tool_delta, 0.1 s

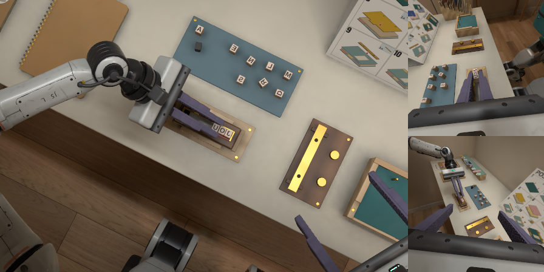R 221 1051 -20, -41 59 69, 86 1 51, 128. L 21 1234 123, 69 64 -34, -44 0 -90, 14. Base. Camera 1303, 0 100 8, 100 0 0

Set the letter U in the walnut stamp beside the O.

L497500502500500500497
